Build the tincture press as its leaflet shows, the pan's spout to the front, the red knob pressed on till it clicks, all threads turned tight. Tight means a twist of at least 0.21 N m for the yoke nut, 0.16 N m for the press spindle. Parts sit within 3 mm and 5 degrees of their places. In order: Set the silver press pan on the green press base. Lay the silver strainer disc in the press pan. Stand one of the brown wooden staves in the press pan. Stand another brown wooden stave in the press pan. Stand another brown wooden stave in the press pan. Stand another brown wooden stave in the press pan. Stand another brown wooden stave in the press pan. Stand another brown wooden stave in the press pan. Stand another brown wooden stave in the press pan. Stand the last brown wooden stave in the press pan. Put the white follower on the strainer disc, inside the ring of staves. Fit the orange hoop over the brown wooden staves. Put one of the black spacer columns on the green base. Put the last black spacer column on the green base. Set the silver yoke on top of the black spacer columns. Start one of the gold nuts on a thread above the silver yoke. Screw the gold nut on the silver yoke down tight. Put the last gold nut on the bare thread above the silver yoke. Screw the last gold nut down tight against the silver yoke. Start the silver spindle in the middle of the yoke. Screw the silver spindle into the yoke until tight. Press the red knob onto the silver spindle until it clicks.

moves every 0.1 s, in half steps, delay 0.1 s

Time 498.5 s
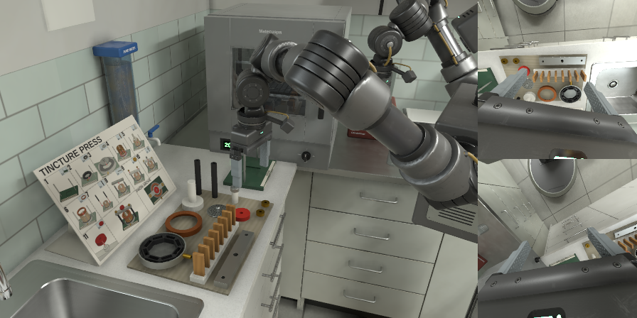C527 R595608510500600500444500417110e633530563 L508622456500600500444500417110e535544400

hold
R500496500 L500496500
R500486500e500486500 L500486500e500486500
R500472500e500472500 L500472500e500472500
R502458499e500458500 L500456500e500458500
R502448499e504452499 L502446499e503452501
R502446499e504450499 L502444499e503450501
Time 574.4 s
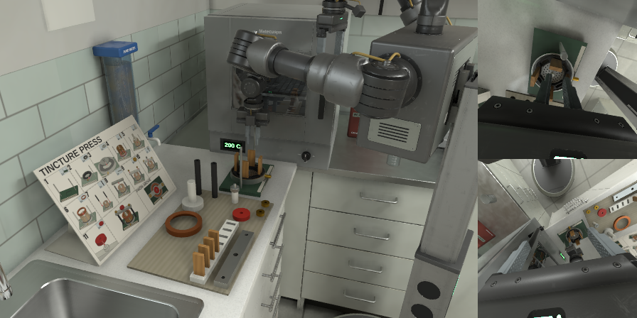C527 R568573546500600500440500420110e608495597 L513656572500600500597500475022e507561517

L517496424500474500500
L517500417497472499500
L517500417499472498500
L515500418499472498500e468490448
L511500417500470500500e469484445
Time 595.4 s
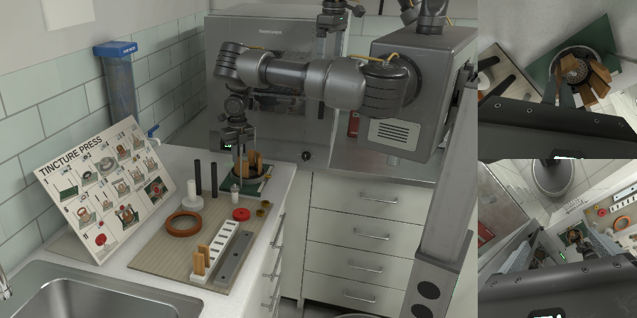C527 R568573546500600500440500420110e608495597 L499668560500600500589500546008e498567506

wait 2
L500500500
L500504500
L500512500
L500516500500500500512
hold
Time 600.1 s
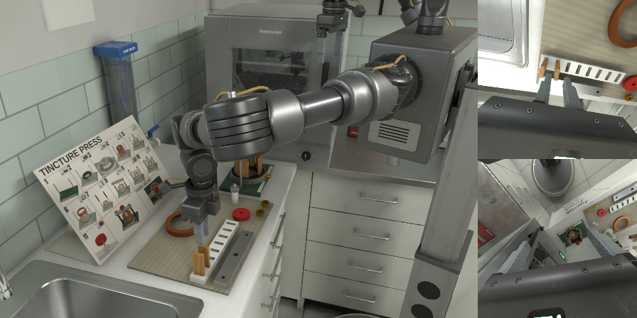C527 R568573545500600500440500420110e608495597 L478662443500600500534499594023e501566394

hold
hold
hold
L502500499
hold
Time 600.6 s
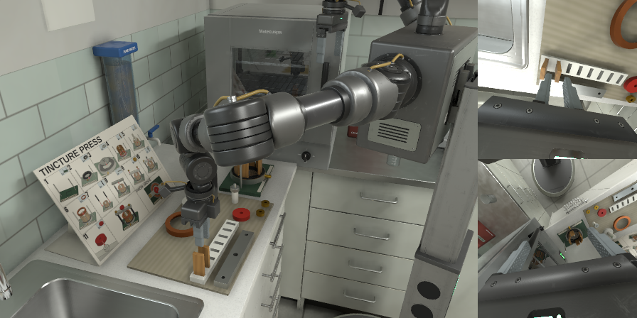C527 R568573546500600500440500420110e608495597 L478663443500600500534500594023e501566394

L503500501
hold
L503500501
hold
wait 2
L500522500
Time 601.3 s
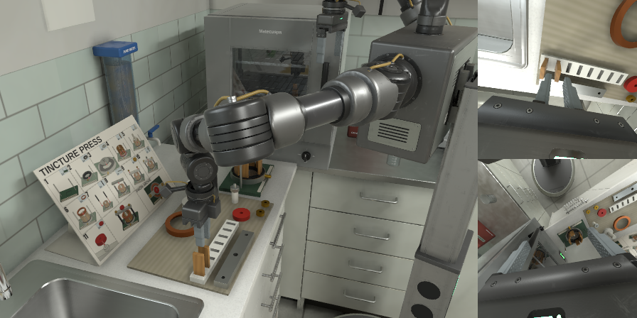C527 R568573546500600500440500420110e608495597 L478663443500600500534500594023e501567394

L501542502
L503552501
L501540502
L500524500
hold
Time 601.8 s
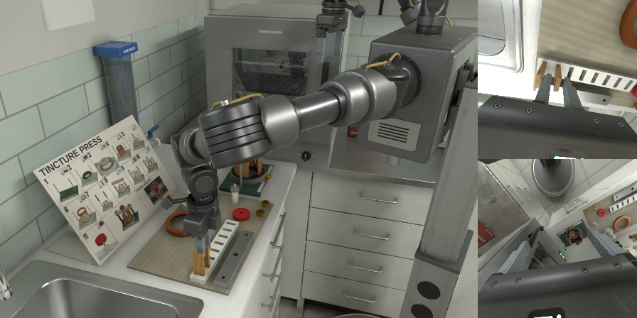C527 R568573546500600500440500420110e608494597 L478672444501600500534500594023e499569397

hold
hold
L500498500500500500477
L500500500
hold
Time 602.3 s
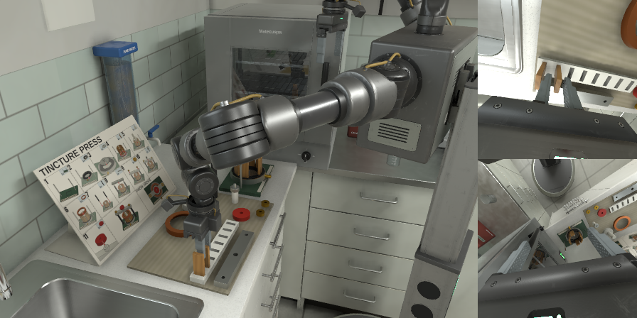C527 R568573546500600500440500420110e608495597 L478672444500600500534500594016e499569397

hold
hold
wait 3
L501476502
L501452504
L507436512500496500500
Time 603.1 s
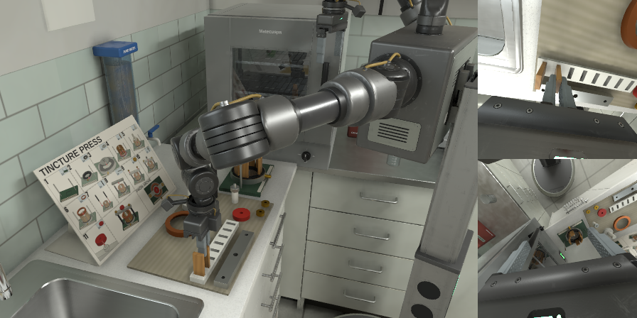C527 R568573546500600500440500420110e608495597 L478670444500600500534500594008e500568396

L518440527498492501500
L531454555498488501500
L541470579499484498500
L547480596499480498500
L551482605500476500500
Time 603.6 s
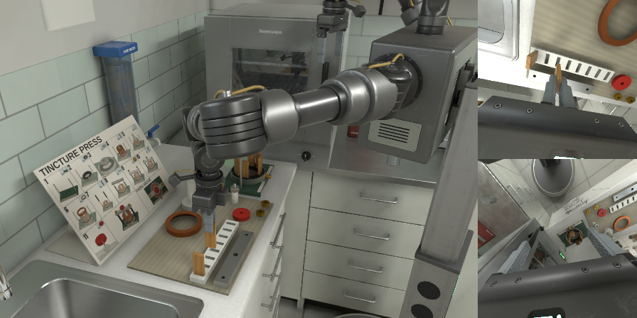C527 R568573545500600500440500420110e608495597 L484658453500600500527500596008e497565400

L550480609500476500500
L550480608502476499500
L548480608502476499500
L546482609499476498500e465480627
L541480613499476498500e472478629
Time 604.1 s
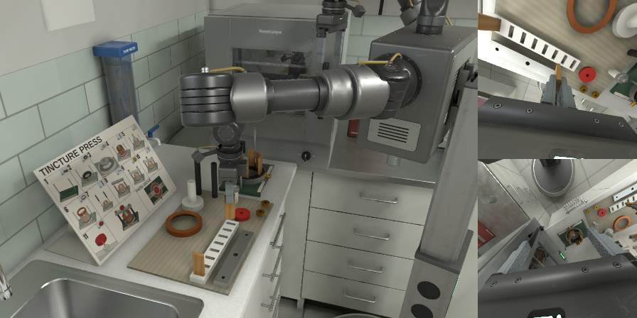C527 R568573546500600500440500420110e608494597 L497653482500600500505500600008e484561431

L537480614500476500500e484466633
L537480614502476499500e497462633
L535480615500476500500e502464629
L533480614500476500500e510478622
L530482612500476500500e516486613
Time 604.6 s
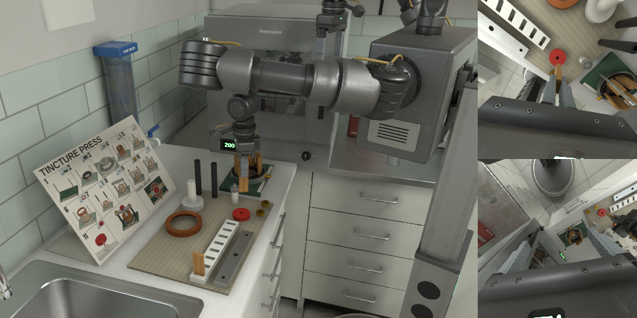C527 R568573546500600500440500420110e608495596 L505649507500600500487500599008e482554457

L526480614502476499500e524488608
L523480617502476499500
L521480618500476500500
L521482616501476502500e544476603
L517492606501478502500e547476596
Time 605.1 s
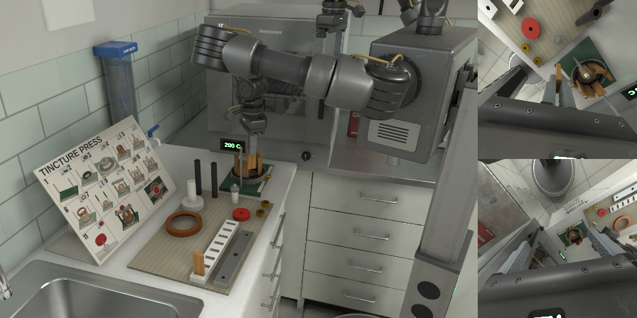C527 R568573546500600500440500420110e608495596 L511645535501600499467501594008e488552485

L513504589503482501500
L507534561502488499500
L502560533
L498580511500496500500
L499582503
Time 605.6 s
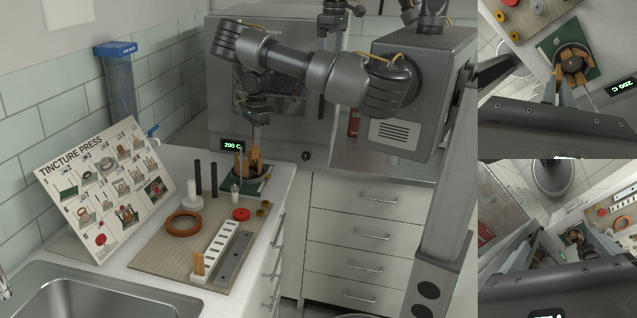C527 R569573546500600500440500420110e608495597 L514649555500600500454500589008e496554502

L500568500
L502546499
L502522499
hold
L500500500
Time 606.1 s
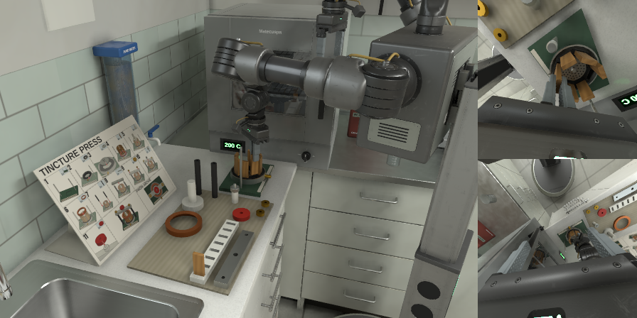C527 R568573546500600500440500420110e608495597 L514663555500600500453500588008e497564505

hold
hold
L502508499
L502516499
L502522499
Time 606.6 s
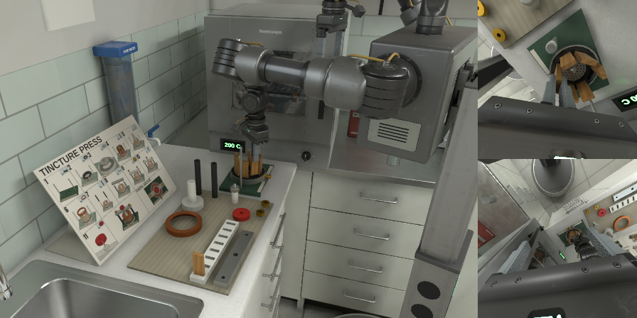C527 R568573546500600500440500420110e608495597 L514664555500600500453500588008e497565505

L500520500
L500514500
hold
hold
hold
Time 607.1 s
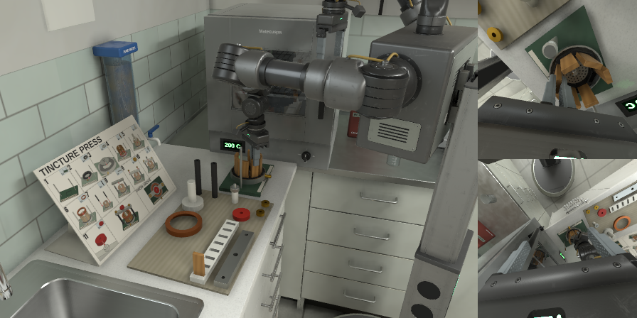C527 R568573546500600500440500420110e608495597 L514668555500600500453500588008e497568506

hold
hold
hold
L497498499
hold
hold
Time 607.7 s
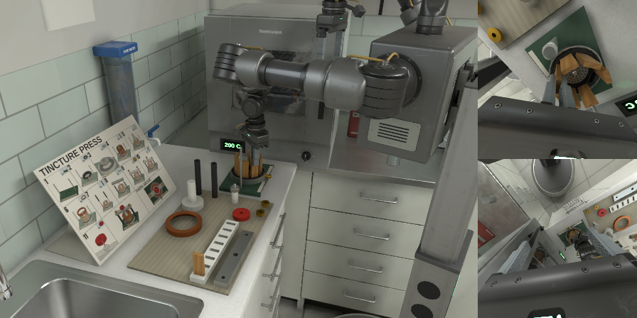C527 R568573546500600500440500420110e608495597 L514668555500600500453500588008e497568505

hold
L500508500
L500516500500500500512
hold
L500506500
hold
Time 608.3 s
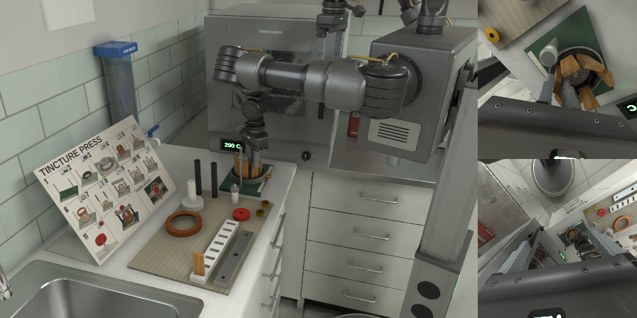C527 R568573546500600500440500420110e608495597 L514670555501600500453500588020e497569505

L502496499
L502474499
L500450500
L500432494501502502503
L502432482500504500500
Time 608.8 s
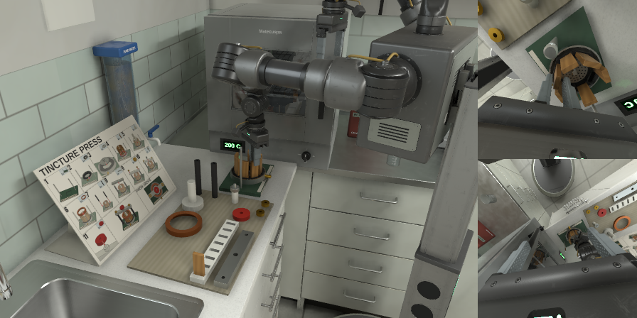C527 R568573546500600500440500420110e608495597 L514665555500600500453500588020e497566505

L502448459500508500500
L501472438500512500500
L501490421500514500500
L499500415499516498500
L498502411497516499500
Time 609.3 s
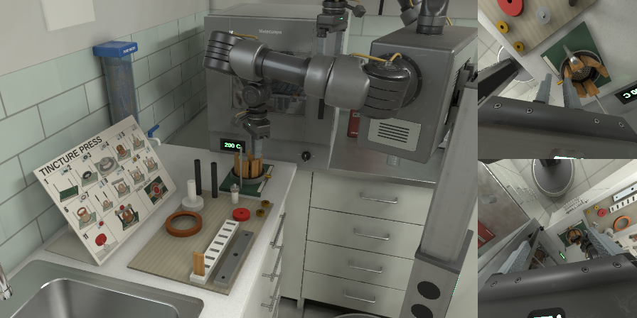C527 R568573546500600500440500420110e608495597 L515655544500600501460499592023e491558495

L497502414498516501500
L497502414500516500500e477492432
L492502414500516500500
L490502412499516498500
L488502413497516499500
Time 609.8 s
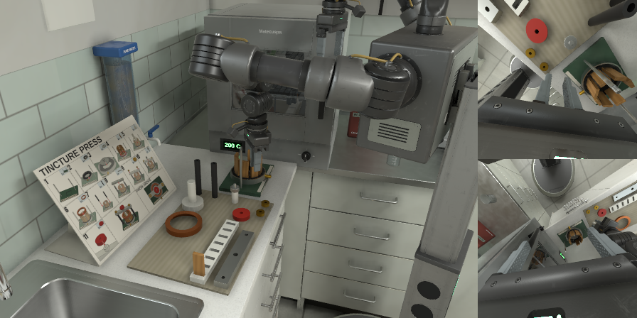C527 R568573546500600500440500420110e608495597 L513655523500600501473499596023e485557477

L484502414500516500500
L483502417500516500500
L481502418500516500500
L480502416498516501500e498498411
L476500417498516501500e502500406
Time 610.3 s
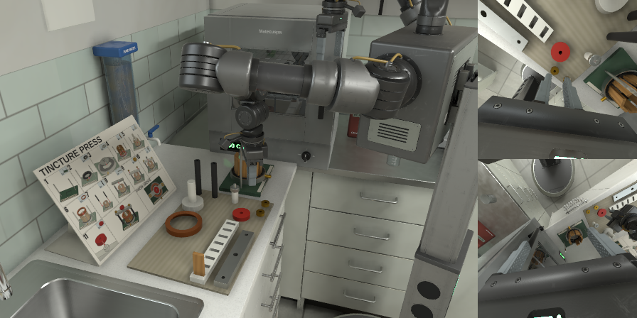C527 R568573546500600500440500420110e608495597 L509656502500600500487500599023e482558456

L474500418500516500500e508500399
L473502418500516500500e513504400
L470502417500516500500
L467502421500516500500
L465504421498514501500
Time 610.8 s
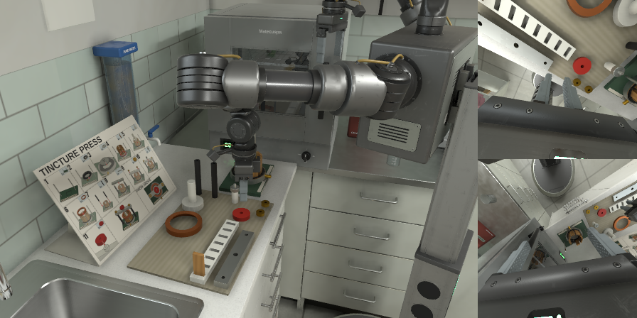C527 R568573546500600500440500420110e608495597 L502656480500600501502499600023e485559426

L463502422498514501500
L461502423500516500500
L458500424500516500500
L458502426500516500500
L456502426498516501500e539508433
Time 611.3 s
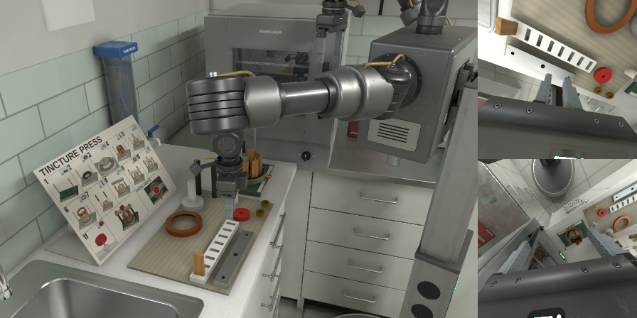C527 R568573546500600500440500420110e608495597 L494657462500600500514499599023e493562407

L454502427498516501500e539506437
L451500429498516501500
L449502431500516500500
L452508437500516500500
L456516444501514502500
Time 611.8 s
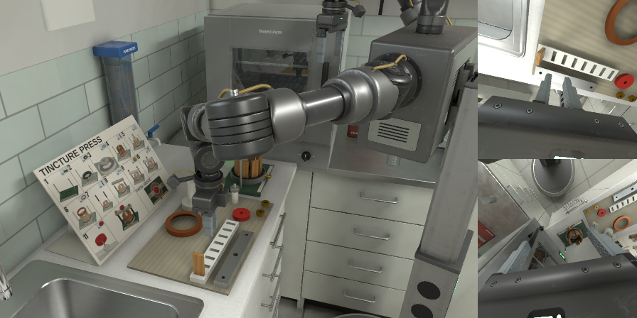C527 R568573546500600500440500420110e608494597 L482657445501600500527500596023e502564393

L470524460
L484530478498504501500
L494520494498502501500
L498508501
hold
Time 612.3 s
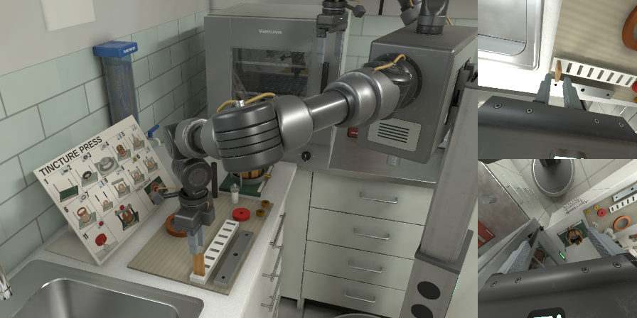C527 R568573545500600500440500420110e608494597 L475663436501600500534500594023e504567390

hold
hold
L503522501
Re502500499 L503542503e495518508
L503550501
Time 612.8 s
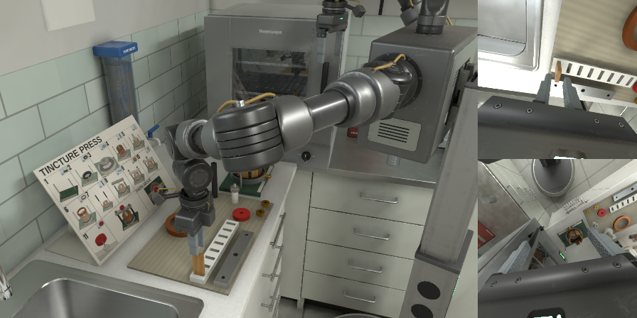C527 R568573545500600500440500420110e608494597 L476664436500600500534500594023e504567390

L501542502
L498522501
L500508500
hold
hold
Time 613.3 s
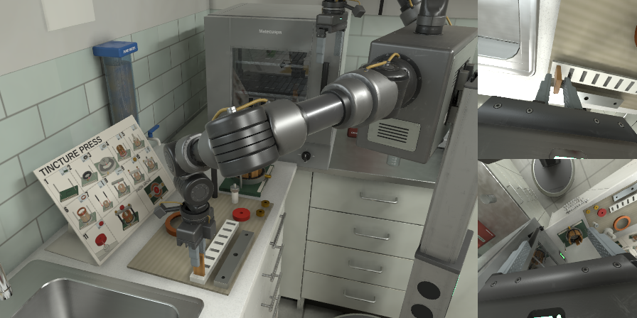C527 R568573546500600500440500420110e608494596 L476672436500600500534500594023e502570392

L502500499500500500477
hold
hold
hold
hold
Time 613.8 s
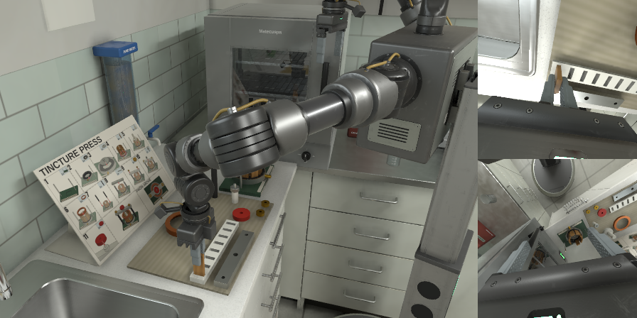C527 R568573546500600500440500420110e608494596 L476672436500600500534500594008e503570392

L501498502
hold
hold
L500500500
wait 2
L500476500
L501450502
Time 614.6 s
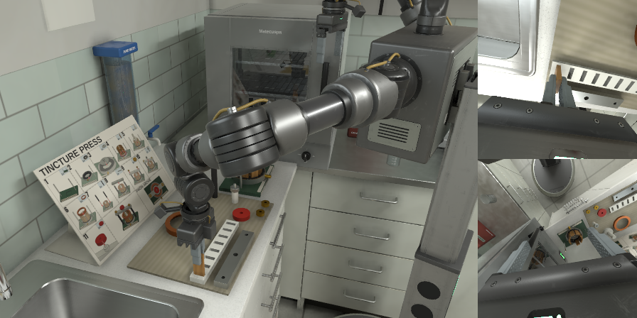C527 R568573546500600500440500420110e608494596 L476672436500600500534500594008e503570392

L505432507500498500500
L512432517500496500500
L523446539500492500500
L532466559500490500500
L537482572499488498500
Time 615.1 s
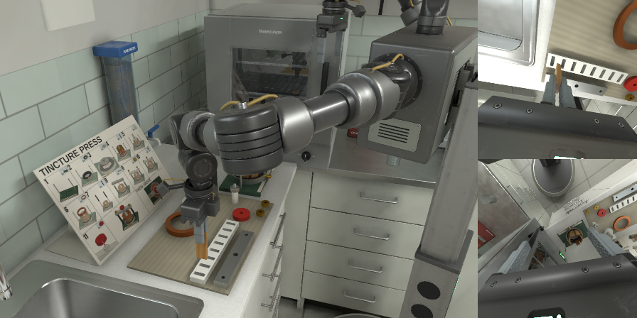C527 R568573545500600500440500420110e608494596 L479658441500600500530500595008e505567390

L539486573499488498500
L540488575499488498500e461484557
L541486577500486500500e459480564
L538486576500486500500e459478564
L541486577500486500500
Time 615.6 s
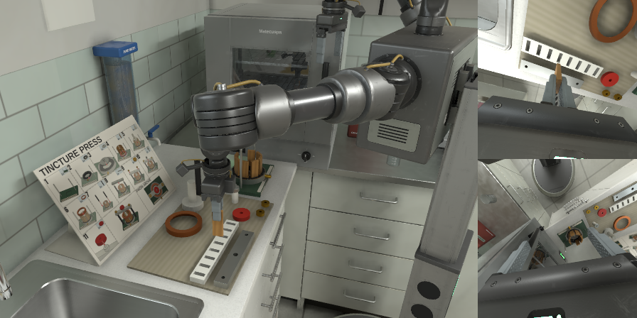C527 R568573546500600500440500420110e608494596 L489654461500600500519500598008e494563405

L538488576500488500500
L537488578502488499500
L534486577502486499500
L534486577500486500500
L534486577499486498500e476474598
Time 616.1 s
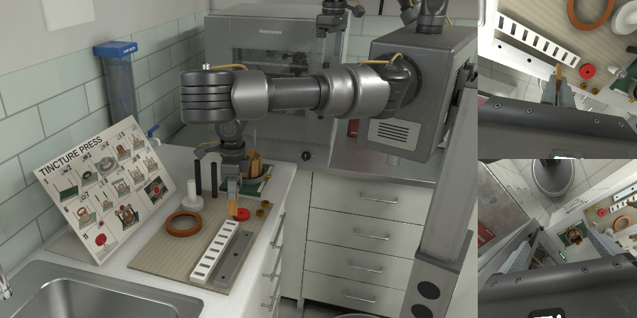C527 R568573546500600500440500420110e608494597 L498651480499600500507500600008e485560425

L534488577499488498500e481464600
L531486580502486499500e488464596
L530486578500486500500
L529486579500486500500
L527486582500488500500
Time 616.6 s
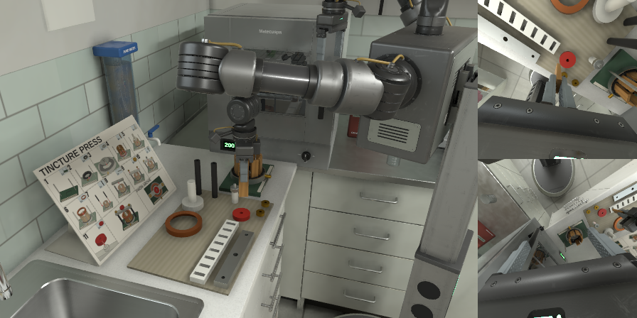C527 R568573546500600500440500420110e608495596 L505648497500600499497501600008e482554445

L527488582502488499500
L525488580502486499500
L523486581500486500500
L521486582500486500500e515484582
L519486582500488500500e518484579
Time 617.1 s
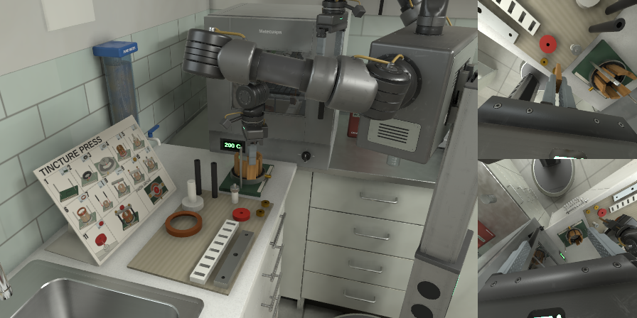C527 R568573546500600500440500420110e608495596 L511645517500600500485500599008e483552467

L515488582502488499500e523488577
L513488583500488500500e525492574
L509486584500486500500
L505488585501486502500
L501490585503486501500e533488567
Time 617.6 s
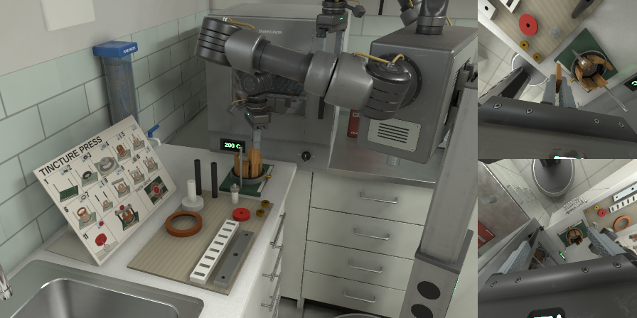C527 R568573546500600500440500420110e608495596 L514642537501600499474501597008e489549486

L496494584502486499500e536480565
L492494584502486499500
L486498584501486502500
L479500582501488502500
L471500579500488500500
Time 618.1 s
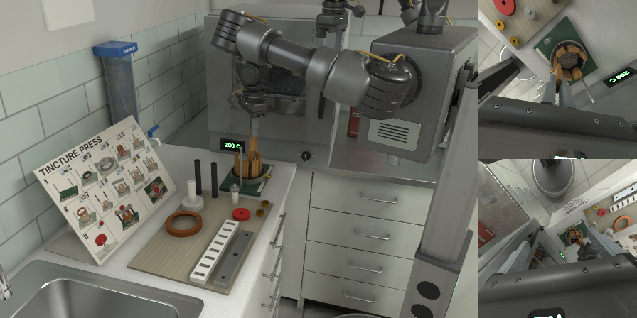C527 R568573546500600500440500420110e608494596 L512640558500600500463500593008e498547502

L465502574502486499500
L464512564501488502500
L467526550501490502500
L479550531501494502500
L490570512
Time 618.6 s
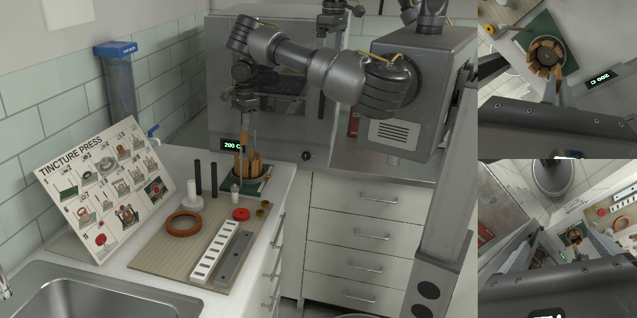C527 R568573546500600500440500420110e608494596 L504644574501600500454501589008e507552516

L496582501
L497578499
L500564500
L502544499
L502522499
